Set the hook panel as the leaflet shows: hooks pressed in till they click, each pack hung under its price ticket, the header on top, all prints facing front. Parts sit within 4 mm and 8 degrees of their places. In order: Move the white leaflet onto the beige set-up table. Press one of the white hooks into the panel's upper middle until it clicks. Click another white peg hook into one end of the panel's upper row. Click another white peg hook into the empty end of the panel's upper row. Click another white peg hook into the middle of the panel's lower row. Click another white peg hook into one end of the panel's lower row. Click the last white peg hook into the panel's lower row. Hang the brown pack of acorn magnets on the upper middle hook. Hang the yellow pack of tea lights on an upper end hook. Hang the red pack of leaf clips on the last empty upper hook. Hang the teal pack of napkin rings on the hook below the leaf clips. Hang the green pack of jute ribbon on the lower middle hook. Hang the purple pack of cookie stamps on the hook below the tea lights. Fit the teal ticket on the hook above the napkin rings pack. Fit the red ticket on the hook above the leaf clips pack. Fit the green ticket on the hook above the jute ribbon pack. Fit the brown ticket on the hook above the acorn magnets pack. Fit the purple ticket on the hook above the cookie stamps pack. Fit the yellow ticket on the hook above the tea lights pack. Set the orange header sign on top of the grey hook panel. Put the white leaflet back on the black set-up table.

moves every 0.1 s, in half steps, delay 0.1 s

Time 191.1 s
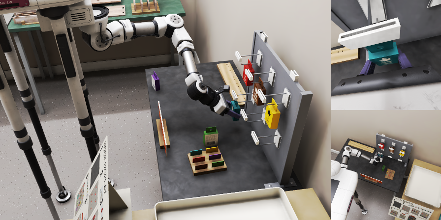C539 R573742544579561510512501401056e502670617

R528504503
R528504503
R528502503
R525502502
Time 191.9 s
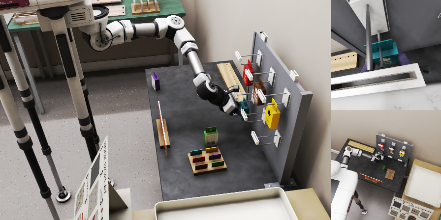C539 R582743545579561510512500401056e502671616

hold
hold
R500500500500500500524
hold
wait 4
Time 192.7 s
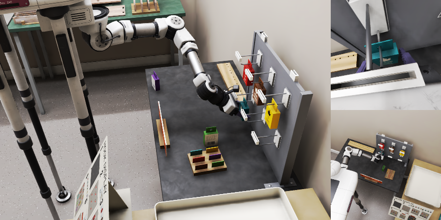C539 R582743545579561510512500401080e502671616

R496496501
R485488499
R472476497
R456464494
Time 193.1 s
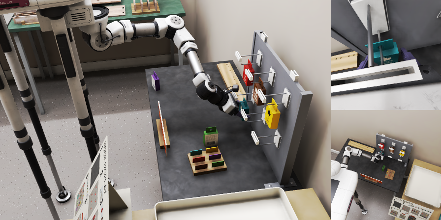C539 R580742545579561510512500401080e502670617

R443458494501502503500
R439458494502506507500e494462519
R439464494504512512500
R437470494505520516500
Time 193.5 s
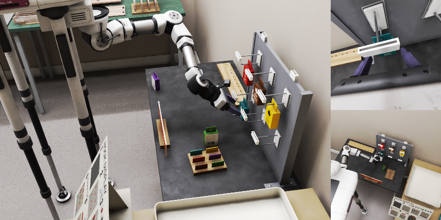C539 R568734544577563508509501400080e500664621

R437476492506528519500
R440484491505534516500
R447490489504538514500
R455494489503538511500e475462532
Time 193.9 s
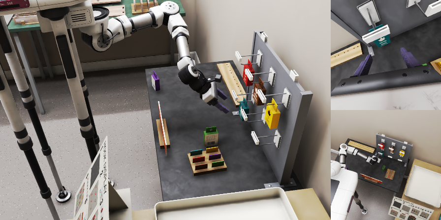C539 R556729542570571496488506401080e496656628

R461498489501538509500e475466530
R466504489498538506500e475474530
R470508488496540505500
R475510487497540503500
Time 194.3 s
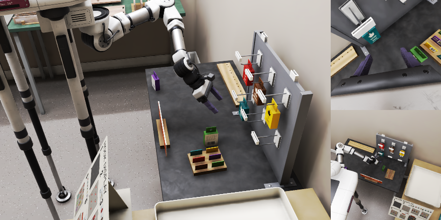C539 R548729540563575478462505408080e491650634

R479512487496540501500
R481512487494538500500
R485516489494538500500e485486514
R485518489492540497500e492478504
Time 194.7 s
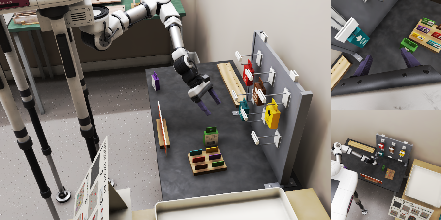C539 R544732537554574460438502421080e487648638

R487520489492540497500e495484503
R489518490492538497500e497494501
R489520488491538497500e504496493
R491520489491538497500e512480483
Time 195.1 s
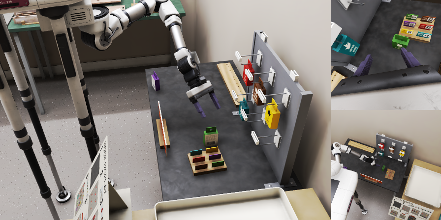C539 R541736535542571443419500441080e487646638

R489520490491538497500e521472469
R491520491491538497500e526468460
R491520491491538495500e531468451
R491520491493536496500e532476449
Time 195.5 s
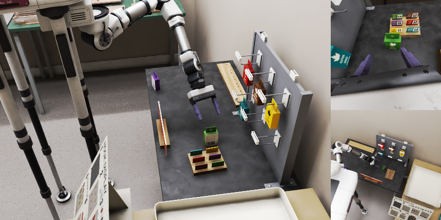C539 R539740532526565429406500465080e492640631

R492520485492532497500
R493528477494526498500
R497530470496516499500
R499528470
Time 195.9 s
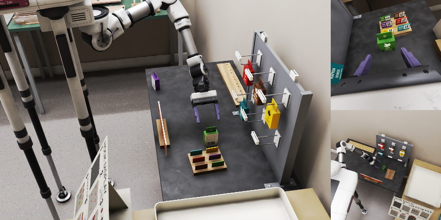C539 R538745529512561422401501485080e498641622

R501516479500502500500
R501508490
hold
R500500500
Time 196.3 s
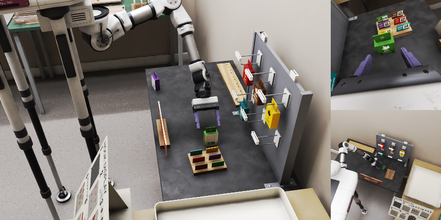C539 R538748525511561422401501487080e499644621

hold
hold
hold
R501506490
R502512482
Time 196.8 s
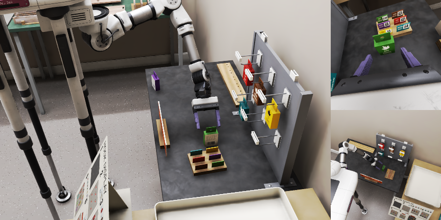C539 R538748525511561422401501487080e499644620

R504520470
R507526466
R506528462
R504528463
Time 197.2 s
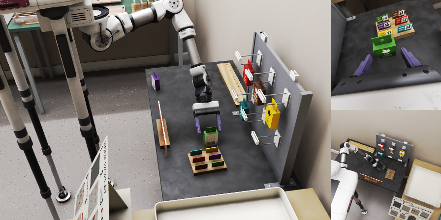C539 R539752519511561422401501487080e502650616

R504524470
R504520476
R502510488
R499504496
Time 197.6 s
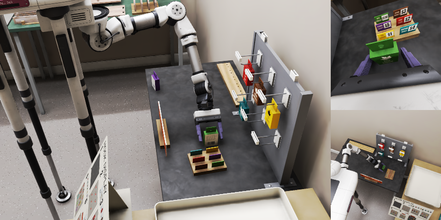C539 R540757513511561422401501487080e504655613

hold
R500500500500498500496
hold
hold
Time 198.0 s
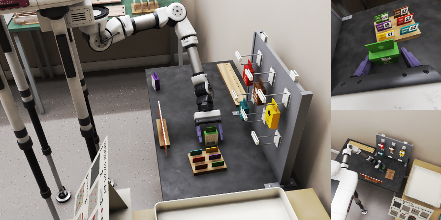C539 R540757513512561422401501486080e504655614

hold
R500500500500502500496
hold
R500500500500500500496
